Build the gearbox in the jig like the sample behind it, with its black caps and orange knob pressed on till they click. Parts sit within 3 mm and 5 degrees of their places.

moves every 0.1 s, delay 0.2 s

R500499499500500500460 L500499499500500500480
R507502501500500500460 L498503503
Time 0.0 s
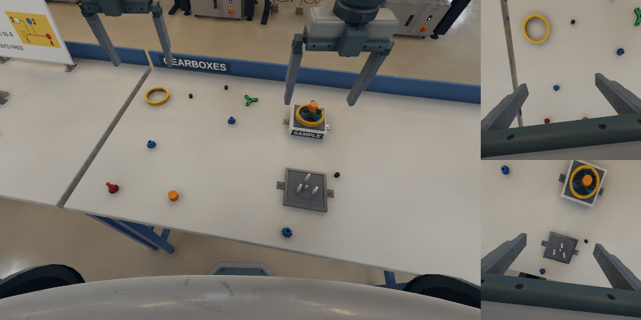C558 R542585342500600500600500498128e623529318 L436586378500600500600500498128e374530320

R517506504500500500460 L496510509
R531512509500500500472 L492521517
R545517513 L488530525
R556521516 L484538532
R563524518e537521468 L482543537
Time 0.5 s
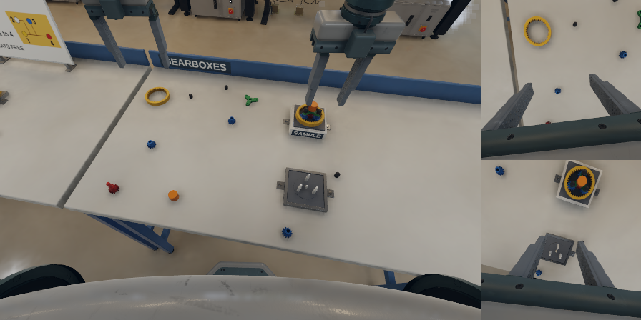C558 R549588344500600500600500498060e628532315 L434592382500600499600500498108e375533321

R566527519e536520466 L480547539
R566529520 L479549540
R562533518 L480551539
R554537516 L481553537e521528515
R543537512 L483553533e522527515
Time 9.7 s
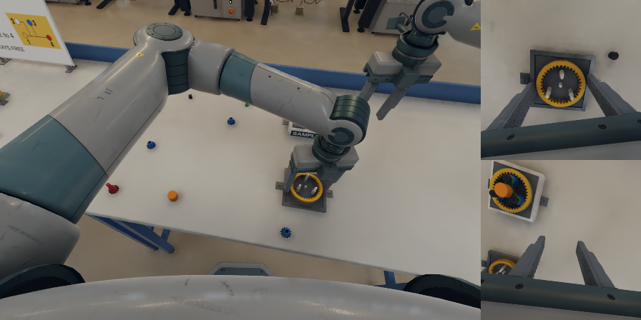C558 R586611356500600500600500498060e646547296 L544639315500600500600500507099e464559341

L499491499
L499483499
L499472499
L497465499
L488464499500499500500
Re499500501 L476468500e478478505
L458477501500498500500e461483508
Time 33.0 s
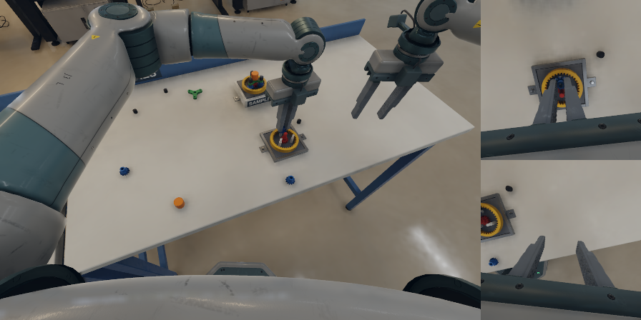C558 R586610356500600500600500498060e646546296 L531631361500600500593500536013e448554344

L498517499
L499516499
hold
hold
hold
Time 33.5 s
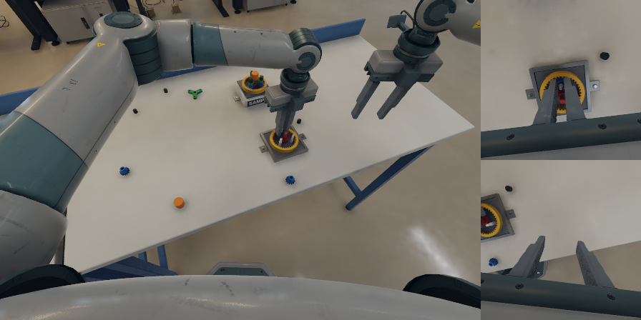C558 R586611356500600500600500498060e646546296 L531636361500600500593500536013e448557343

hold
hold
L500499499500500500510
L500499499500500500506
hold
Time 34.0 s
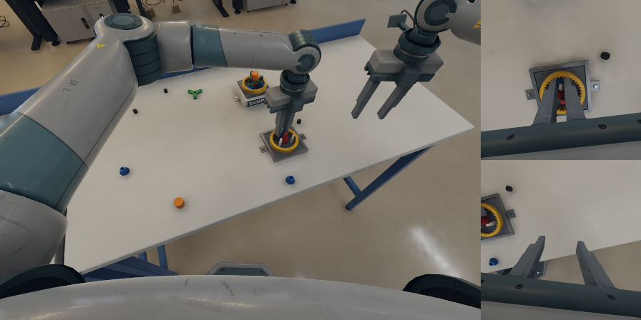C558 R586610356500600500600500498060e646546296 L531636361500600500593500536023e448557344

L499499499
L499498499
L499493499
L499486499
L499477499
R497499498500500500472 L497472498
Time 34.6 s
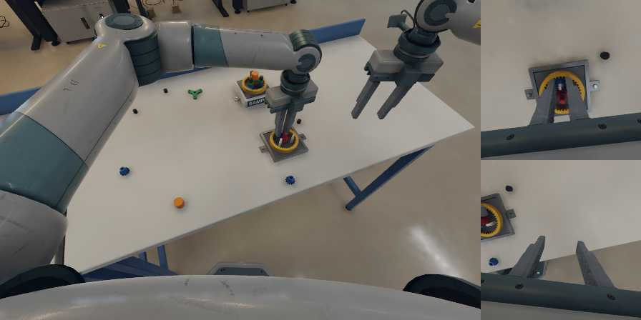C558 R586610356500600500600500498060e646546296 L531635361500600500593500536019e449556344

R490501492500501500500 L487471496
R479504485500502500500 L474474492500499500500e474483502
R465507476500503500500 L456482488500497500500
R453510469500504500500 L441488484500495500513
R444512463500505500500 L432495481500494500500
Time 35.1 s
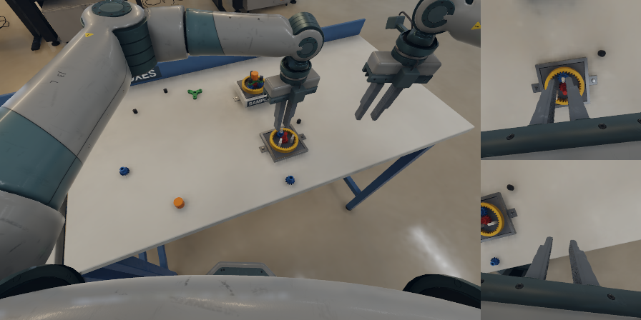C558 R583611354500600500600500497032e646546296 L529626360500600500593500536019e445551344

R440514460500505500500 L428497480500493500500
R438514458500505500500e474506531 L427499479499493500500e429497489
R438515457500505500500e469507535 L426499479499493500500
R438517457500506500500e465508537 L426500478499493500500
R439520457499506500500 L426499478499493500500
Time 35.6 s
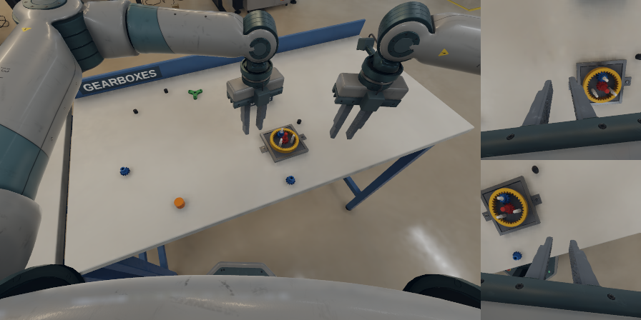C558 R564616341500600500600500491032e640549304 L505624354500600501590499543032e420549343

R444525461499506500500 L426500478499492501500
R451530466499505501500 L426500479499493501500
R463530475 L426500479500493501500
R474527481500502501500 L426499479500493501500
R485518489 L427499478500493500500
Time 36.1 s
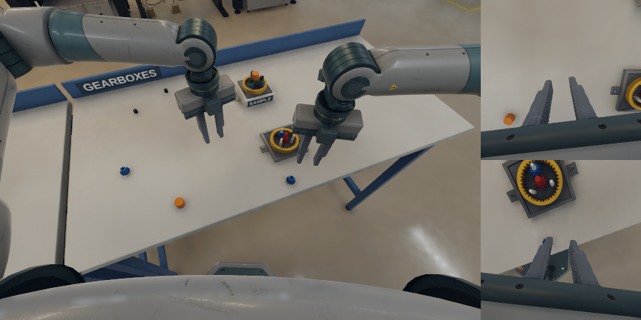C558 R540626325501600500599499483032e623555321 L474624345501600500585499552032e387548331

R493509493 L427499478499493500500e436499450
L427499479499493500500e439498446
L427500479499493501500
L428501479500493501500
L429504479500493501500
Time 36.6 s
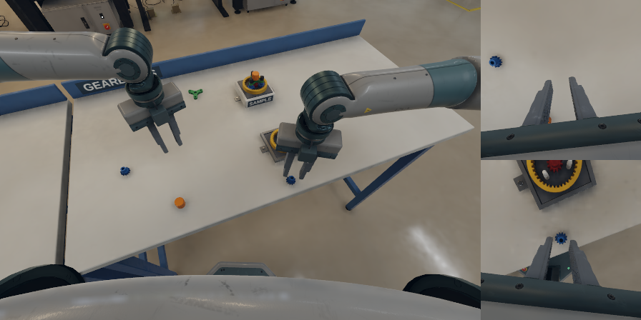C558 R535632321500600500598500482032e620559323 L445624338501600500580499560032e361548311

L434510480500493501500
L442516483500493501500
L455520486
L468521490500497501500
L482515494
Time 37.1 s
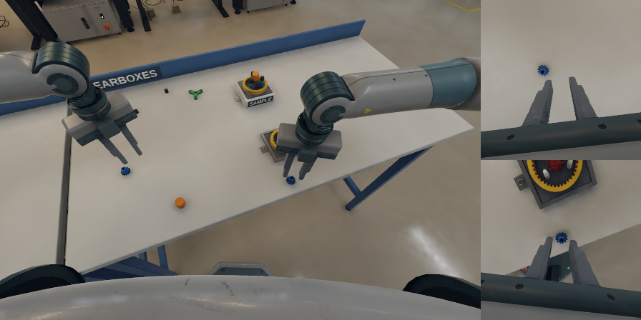C558 R535632321500600500598500482032e620560323 L419628331501600500574499567032e345551287

L492508497500499500500
hold
hold
hold
hold
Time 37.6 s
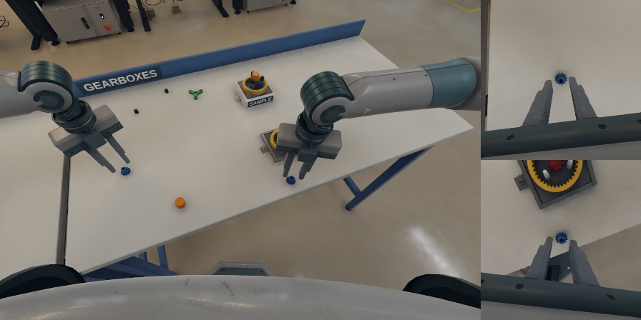C558 R535632321500600500598500482032e620560323 L413633329500600500573500569032e342553282

hold
R502500499
L502498499
hold
hold
L502499499
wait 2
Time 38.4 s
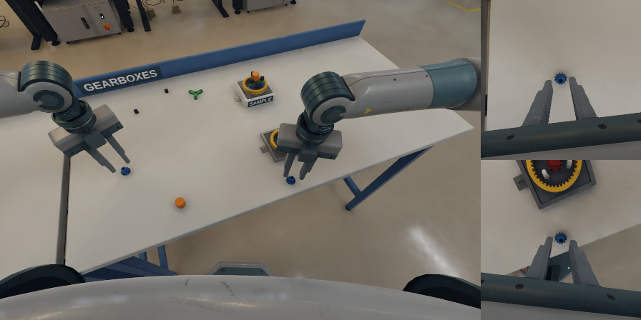C558 R535632321500600500598500482032e620560323 L413633329500600500573500569032e343553283

hold
R501507499
R501514500
R501519500
R501518500
R501513499
hold
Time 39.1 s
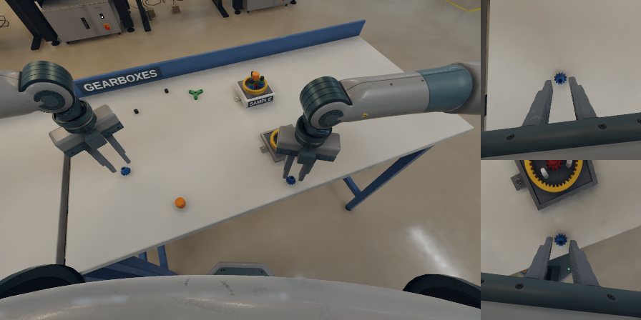C558 R536636322500600500598500482032e620563322 L413633329500600500573500569032e343553283

hold
R500500499500500500468
R500500499
hold
hold
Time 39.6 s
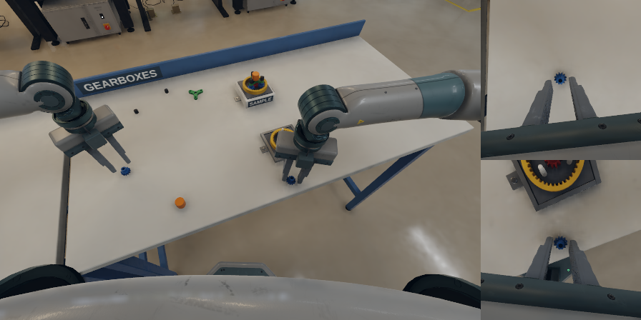C558 R536639322500600500598500482013e620564322 L413633329500600500573500569032e343553283

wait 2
R501490499
R501480499500501500500
R500466502500502500500e501476503
R499457506500504500500e500468504
R497455519500506500500
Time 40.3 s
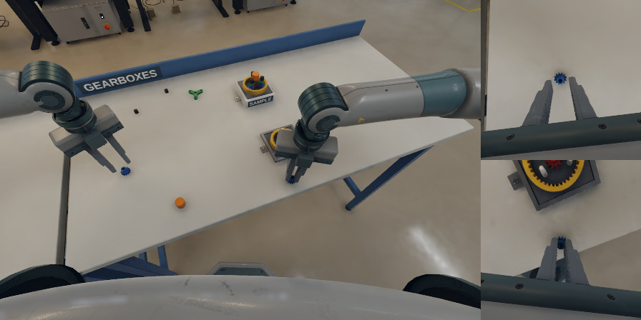C558 R536636322500600500598500481013e620561323 L413633329500600500573500569032e343553283

R495459533500507500500
R493472547500507500500
R491486555500507500500
R492499555500506500500
R492506551501506500500
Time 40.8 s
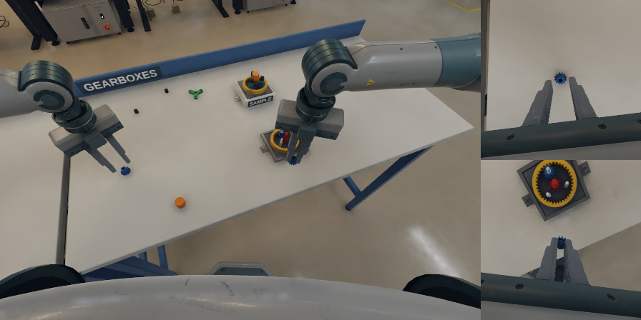C558 R534621333500600500596500474013e617551325 L413632329500600500573500569032e343553283

R495510540
R496511530502503500500
R498508517
hold
R500501503
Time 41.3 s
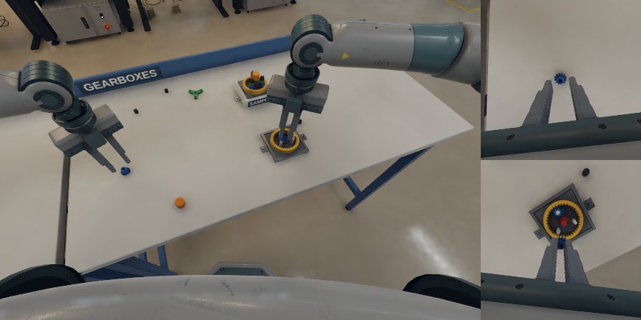C558 R531624350501600499595499468013e612554328 L413632329500600500573500569032e343553283

hold
hold
hold
R501501499
R501503499
R501508499
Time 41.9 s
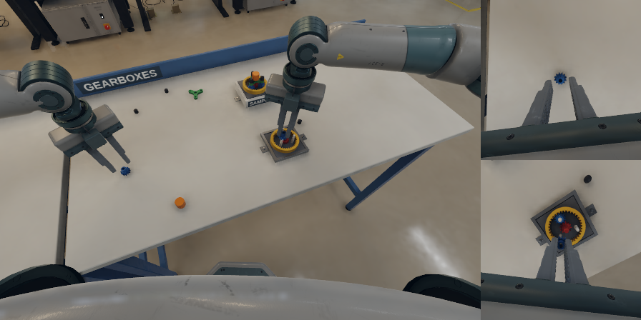C558 R530625351501600500594500467013e612554328 L413632329500600500573500569032e343553283

R501513499
R500516499
R501517499
R501516499
R501515499
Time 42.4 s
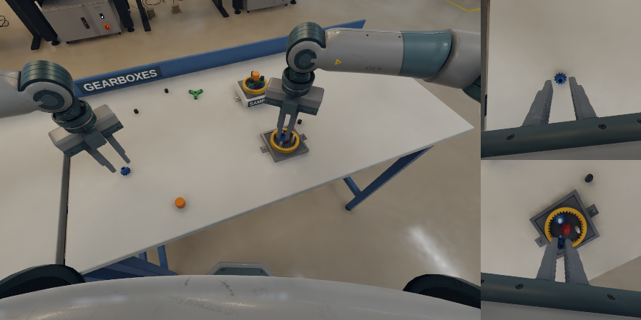C558 R530629351500600500594500467013e612557328 L413632329500600500573500569032e343553283

R501513499
R501511499
R501509499e500502500
R501507499
hold
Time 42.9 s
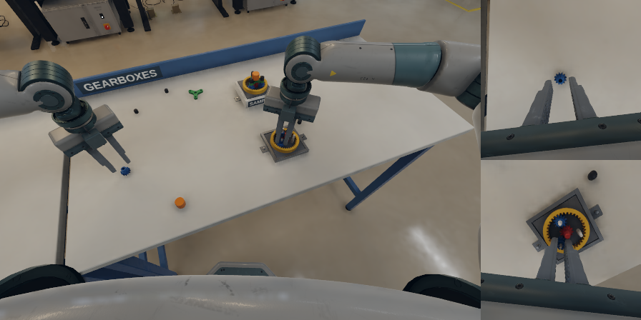C558 R530634351500600500594500467013e612560328 L413632329500600500573500569032e343553283

R501502499
hold
hold
R501500499500500500510 L500506499
R501500499500500500506 L500513499e502501504
Re499502500 L500518499e503504505
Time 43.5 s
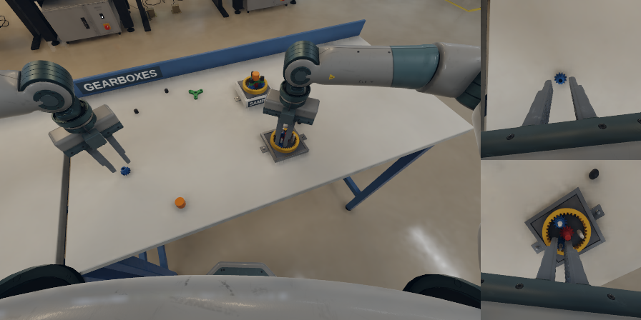C558 R530636351500600500594500467014e612560328 L413632329500600500573500569032e343553283

R500499499 L501517499
L501512498
hold
hold
L501500499500500500468
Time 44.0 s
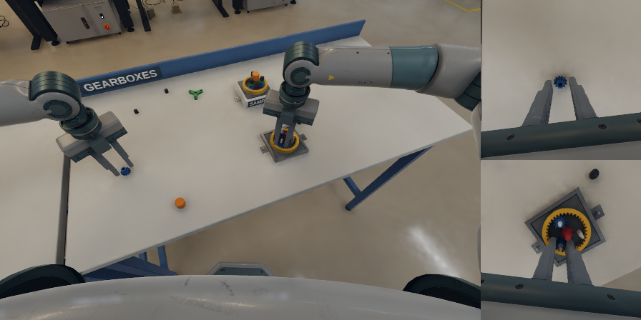C558 R530636351501600500594500467019e611560328 L413639329500600500573500569032e343555283

hold
hold
hold
hold
hold
R501493499 L501488499
